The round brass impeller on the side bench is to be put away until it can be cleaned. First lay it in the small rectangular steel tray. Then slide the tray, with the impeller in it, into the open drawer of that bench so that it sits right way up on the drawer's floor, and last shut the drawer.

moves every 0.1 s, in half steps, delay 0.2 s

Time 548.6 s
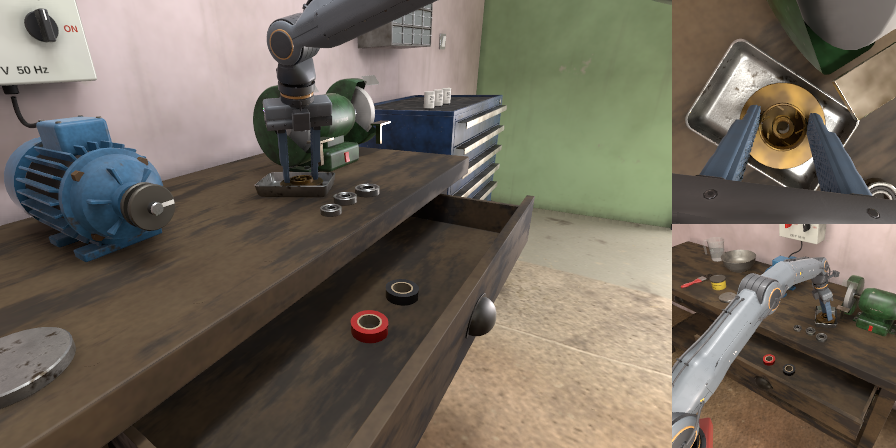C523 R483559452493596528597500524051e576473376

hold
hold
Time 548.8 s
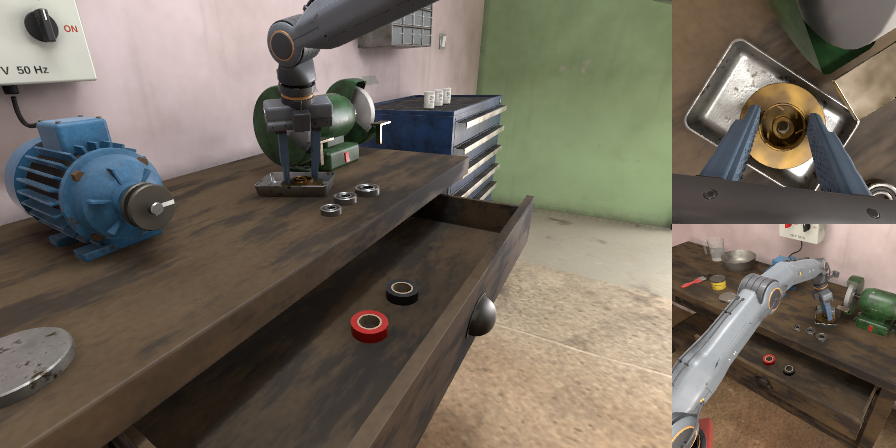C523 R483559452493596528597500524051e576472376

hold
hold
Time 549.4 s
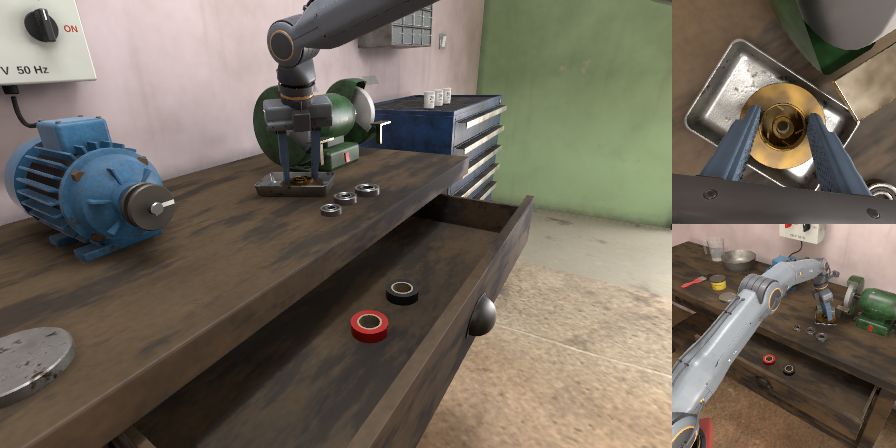C523 R483559452493596528597500524051e576473376

R495498466
R493498459
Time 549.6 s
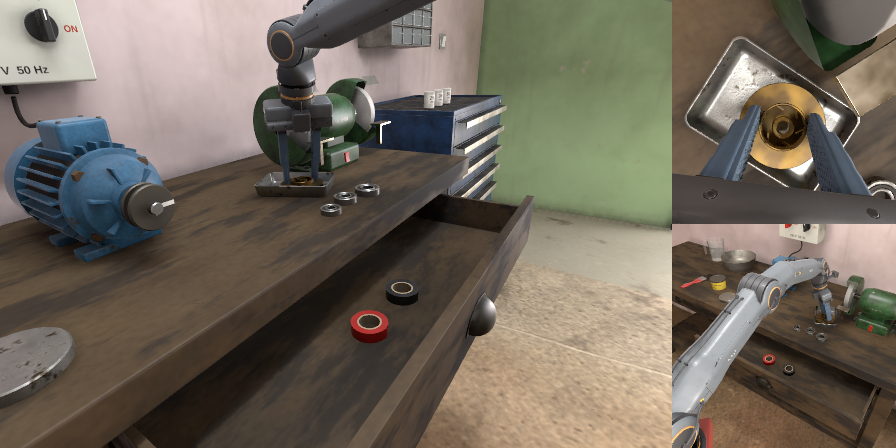C523 R483559451493596528597500524051e576472376

R492498455
R492498455
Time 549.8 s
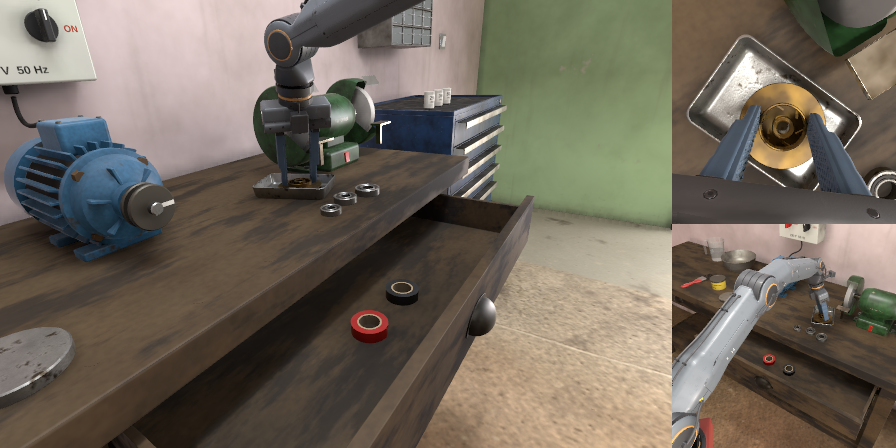C523 R482559447493596528597500524051e576469374

R494498464
R497498476
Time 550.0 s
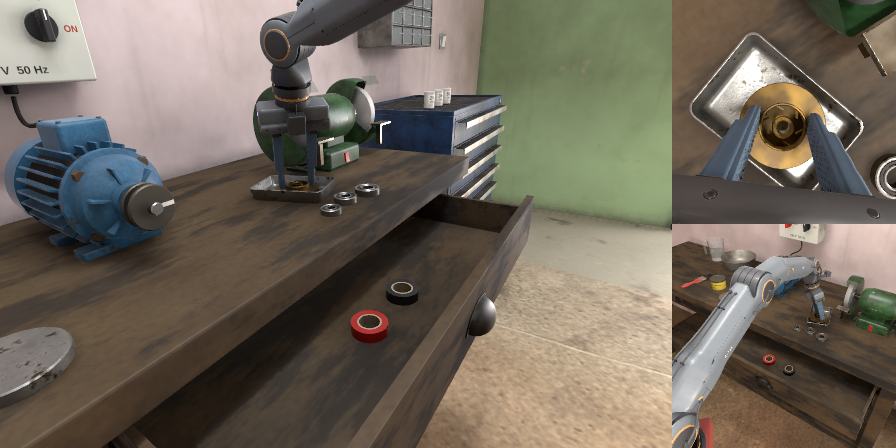C523 R481559442493596529597500524051e575467371

R497498486
hold
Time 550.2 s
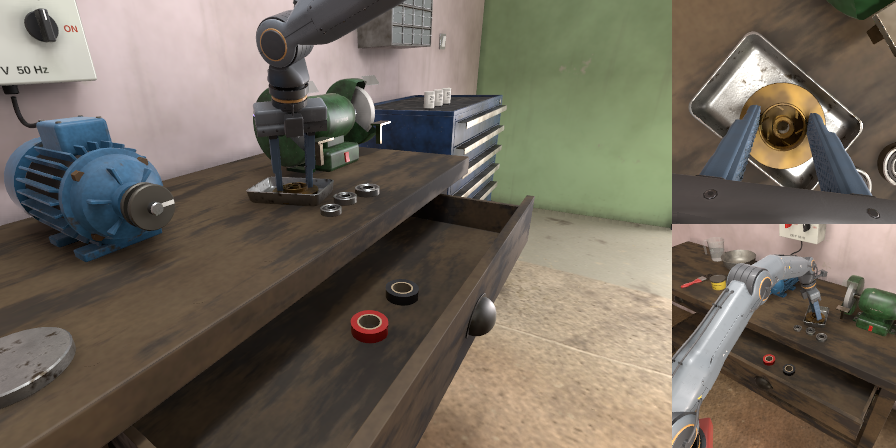C523 R481559439493596529597500524051e575465369

hold
hold
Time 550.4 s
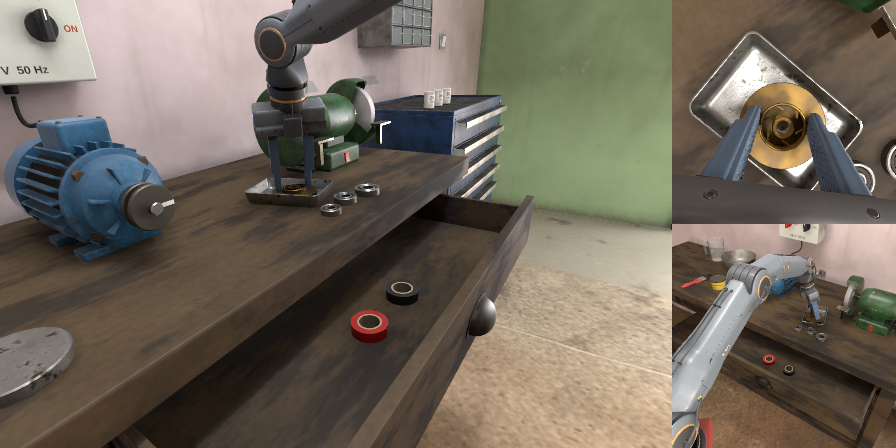C523 R480559438493596528597500524051e575464369

R502500500500500500513
hold
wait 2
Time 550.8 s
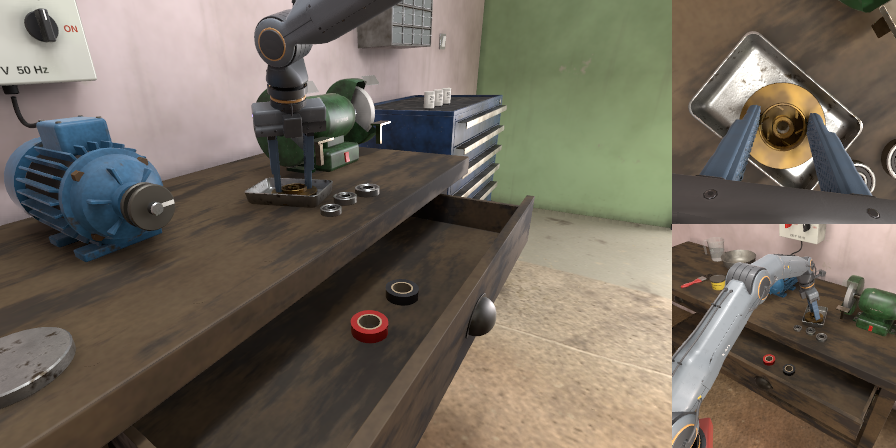C523 R480559437493596528597500524051e575464369

hold
hold
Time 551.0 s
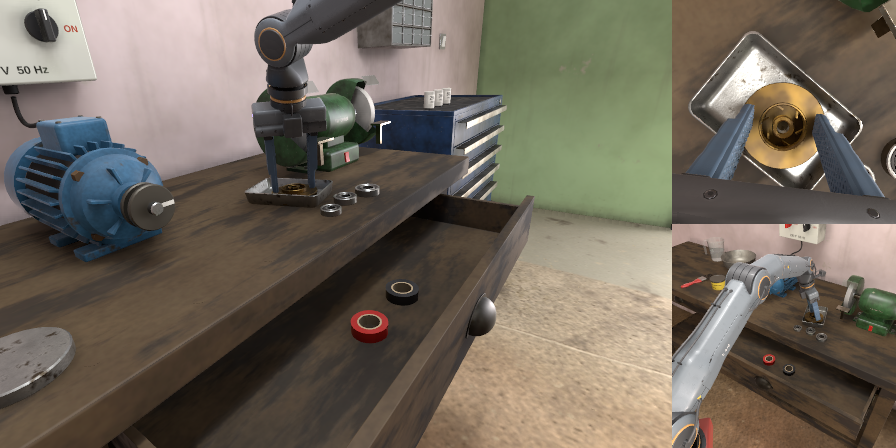C523 R480559437493596528597500524064e575464368

R500490500
R500474500
R500468500500498500500
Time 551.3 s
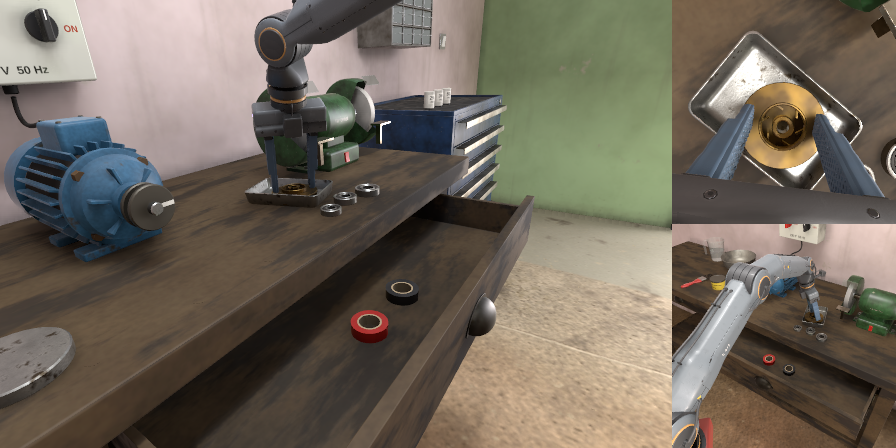C523 R480559437493596528597500524064e575464368

R498478500500494500500
R498490502500488500500
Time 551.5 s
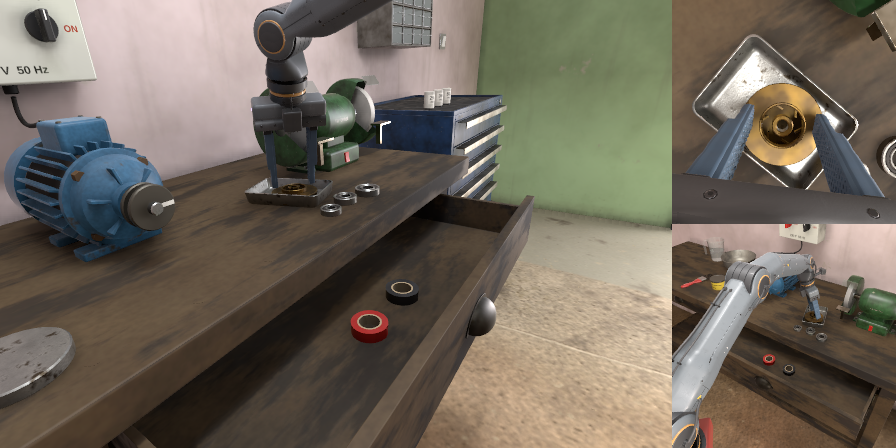C523 R480555437493596528597500524064e575463368

R498496502500480500500
R496498501498474500500
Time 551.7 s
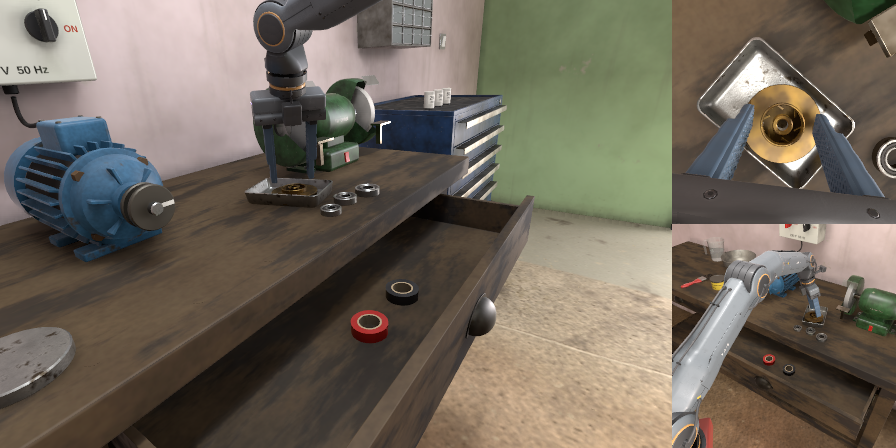C523 R480553437492596528596500527064e576462368

R496500499498468500500
R496500501498464500500
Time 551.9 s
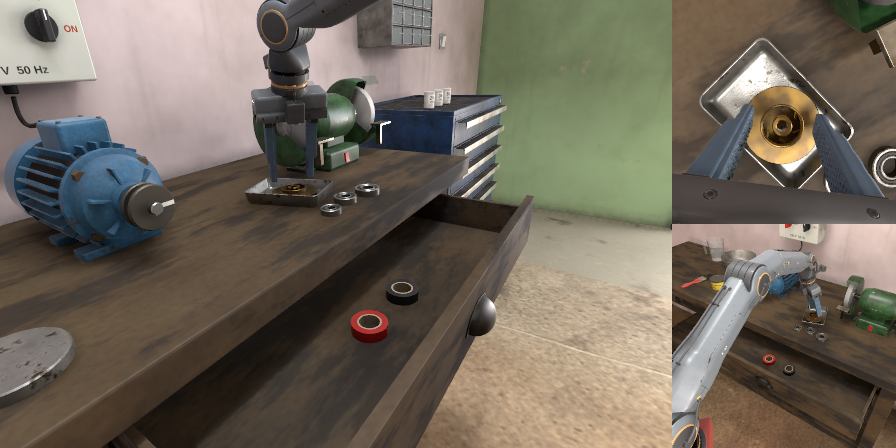C523 R480553438490596527593500536064e577461368

R498498500498464500500
R498500502500464500500
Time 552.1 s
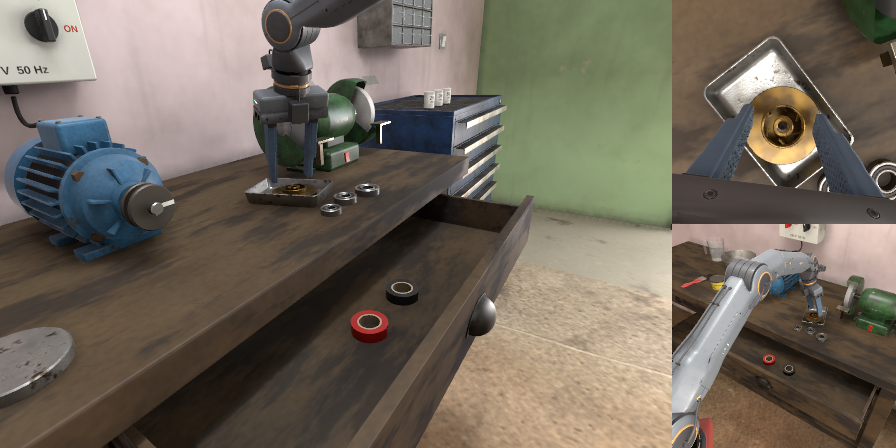C523 R479553438486596525588500548064e578460369

R496500501500464500500
R496502499498464498500
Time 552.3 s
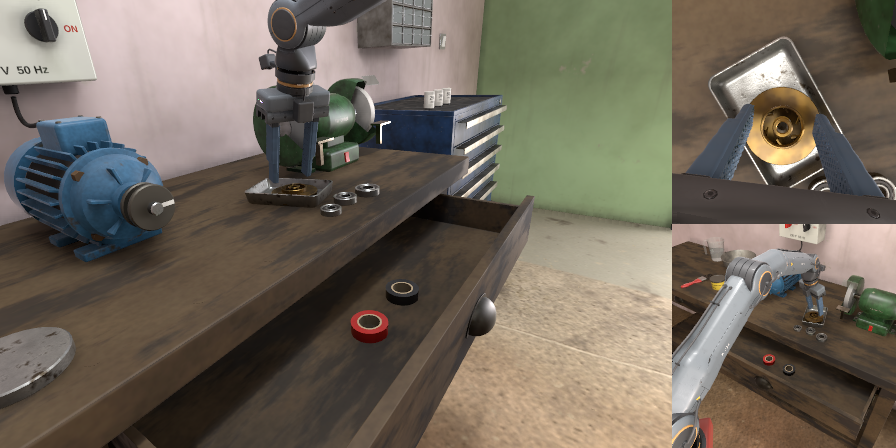C523 R479553438483596522581500559064e579459370

R498500498498462498500
R498500500500462500500
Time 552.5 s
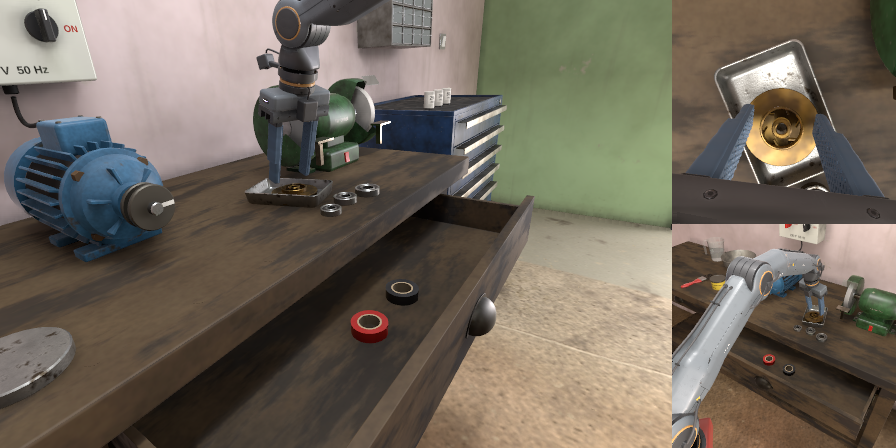C523 R479553438480596520571500570064e580458371

R498500502500464500500
R498500500500466498500
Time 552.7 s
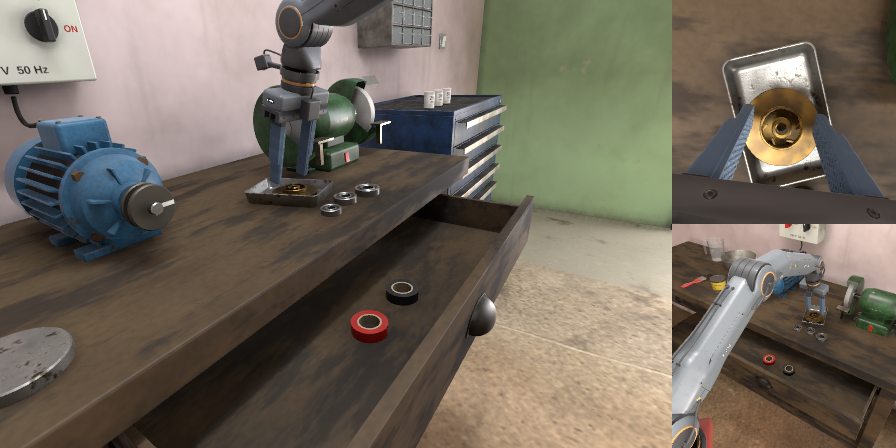C523 R478553438478596516560500580064e580458372

R498500498500468498500
R498500498500472500500
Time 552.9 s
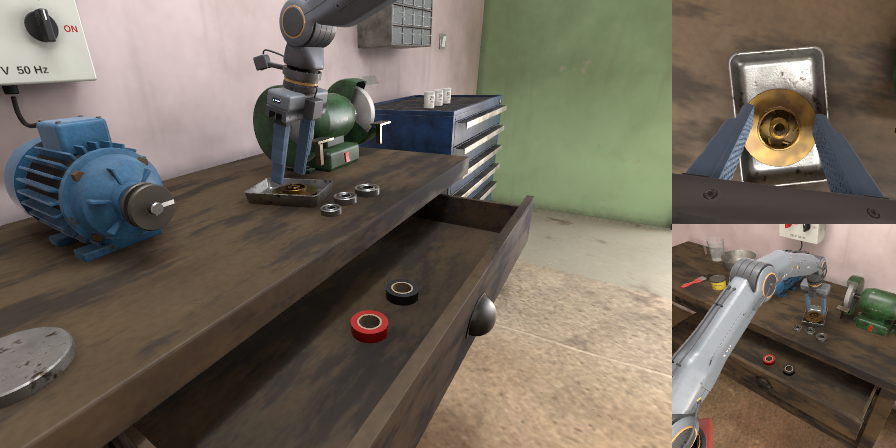C523 R478553438477596513549500587064e581459373

R498498500500480500500
R498498500498488500500
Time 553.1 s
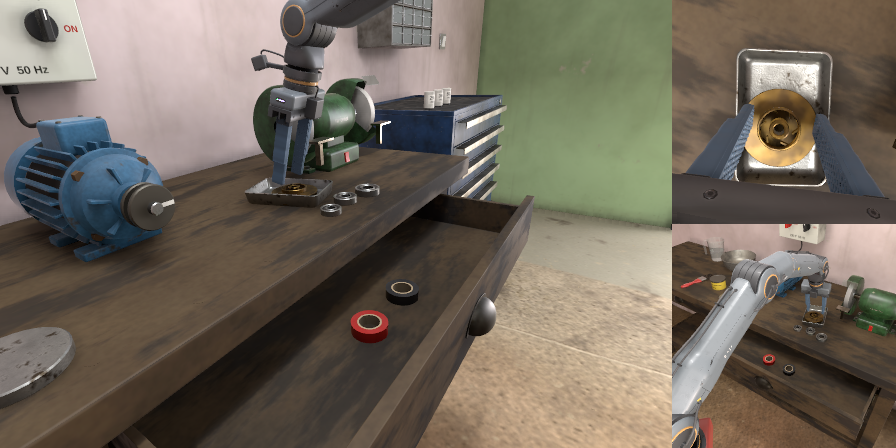C523 R478554438476597510538500592064e581460374

hold
hold
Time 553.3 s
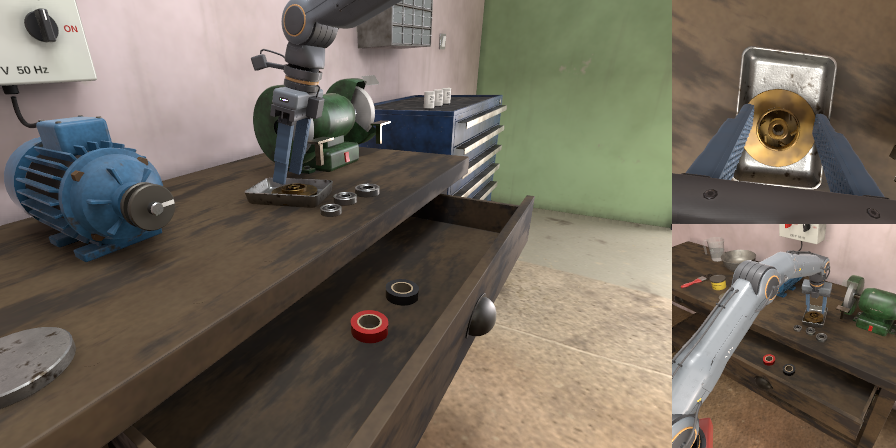C523 R477553438475597508532500595064e581460375

hold
hold
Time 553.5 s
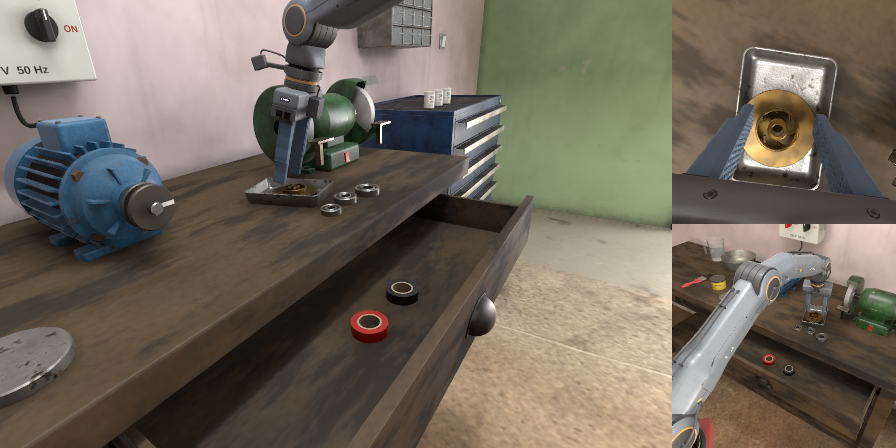C523 R477553438475597508531501595064e581461375

R502500500500500500540
R502500500500500500540
R500498500500500500540
R500500500500500500540
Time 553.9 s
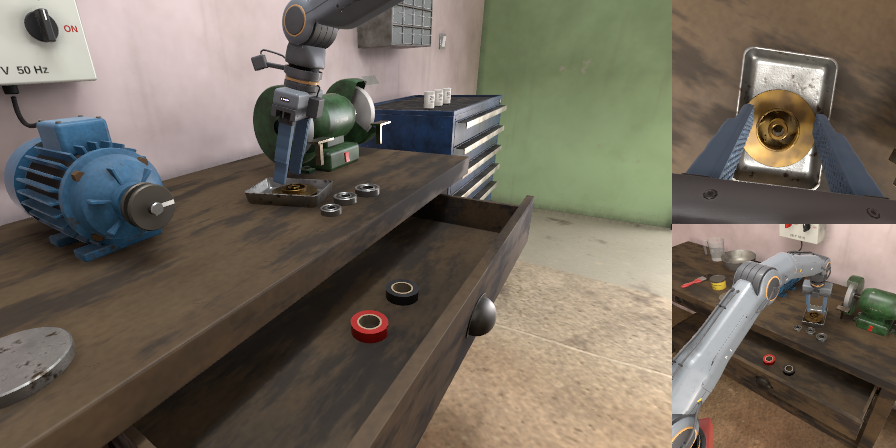C523 R478553438475597507531501595064e581461375

R500500500500500500534
hold
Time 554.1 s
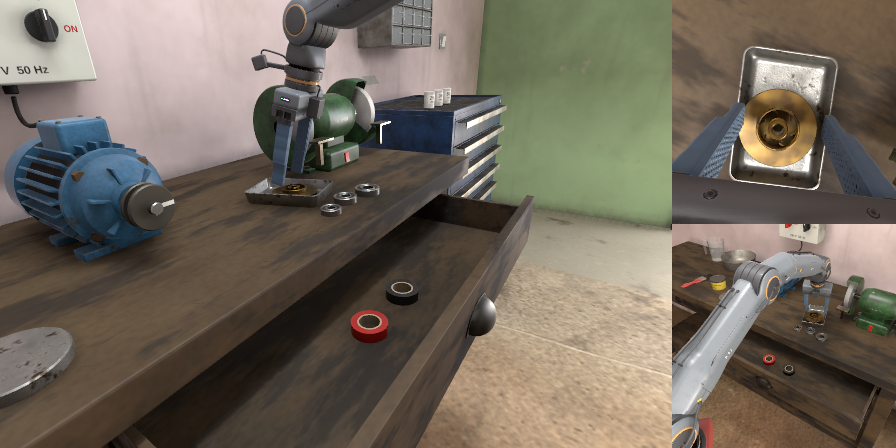C523 R478553438475597508531501595094e581461375

hold
hold
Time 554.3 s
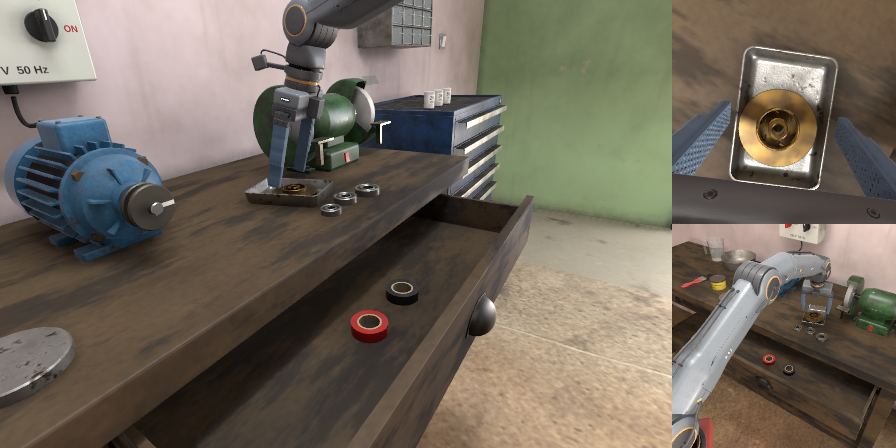C523 R478553438475597508531501595123e581461375

R500506500
R500516500
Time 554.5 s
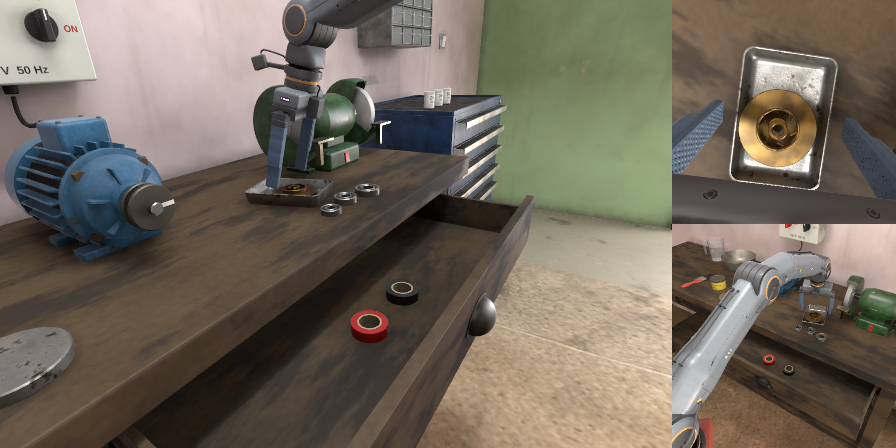C523 R478553438475597508531501595128e581461375

R500526500
R500530498
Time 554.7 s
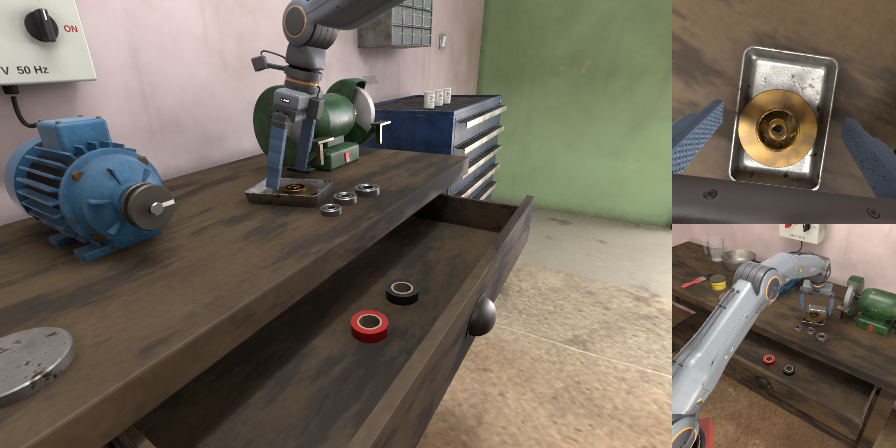C523 R477554438475597508531501595128e581461375

R500530498
R498526500500498500500
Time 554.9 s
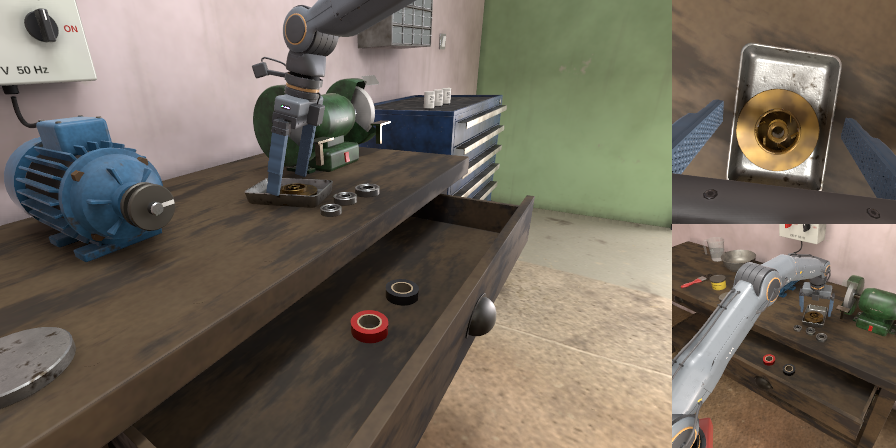C523 R477557438475597507531501595128e580462376

R498518500
R500508500
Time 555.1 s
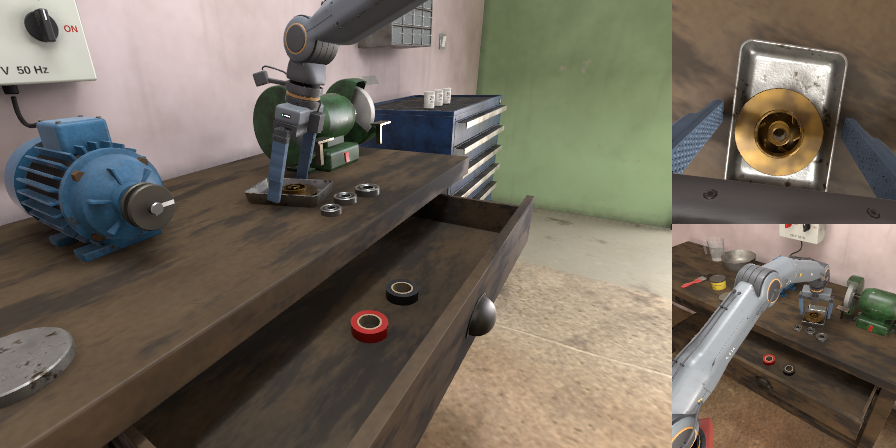C523 R477561437475597507530501595128e580463376

hold
hold
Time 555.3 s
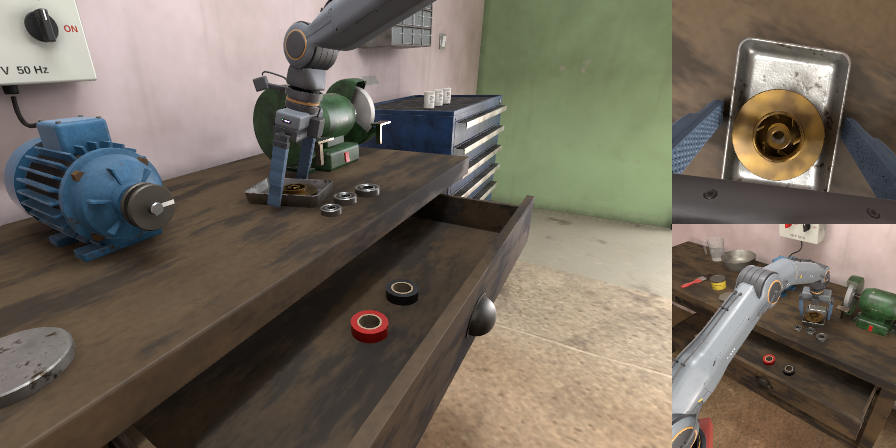C523 R477563438475597507530501595128e579465376

R500500500500500500465
hold
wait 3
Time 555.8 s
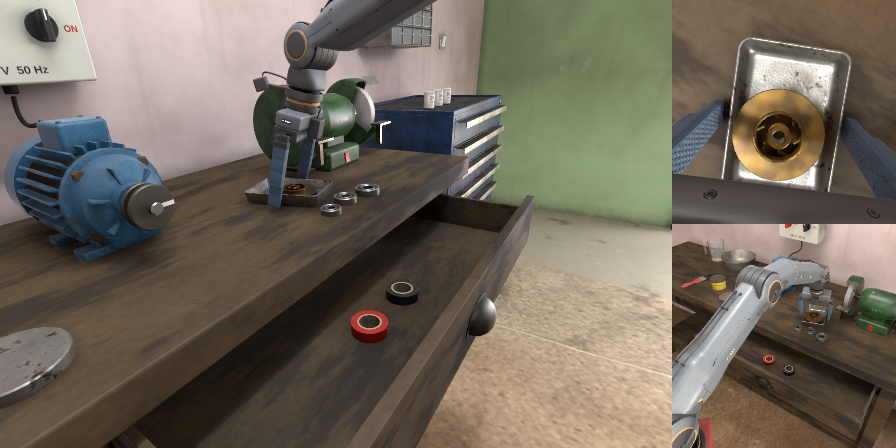C523 R477563438475597507530501595128e579465376

hold
R500492500
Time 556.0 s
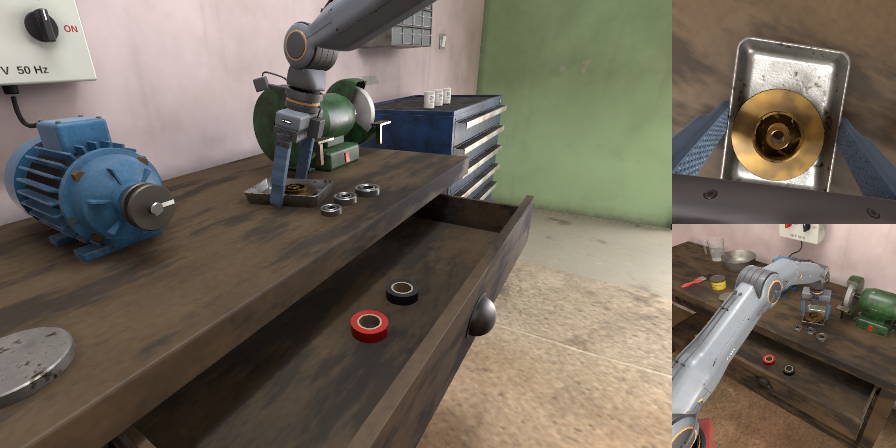C523 R477563438475597507530501595109e579465376

R500478500
R504460501
